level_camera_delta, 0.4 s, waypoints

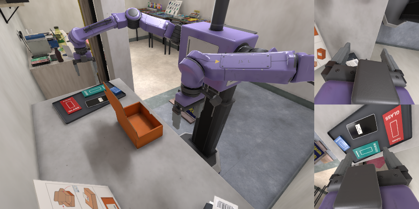R -437 457 894, 0 100 -3, -90 -2 -44, 94. L 111 411 423, 1 100 -1, 82 0 57, 94. Base. Camera 1465, 0 63 78, 100 0 0

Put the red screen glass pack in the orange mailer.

R472496514504483500500 L500500500500500500500 B500500500
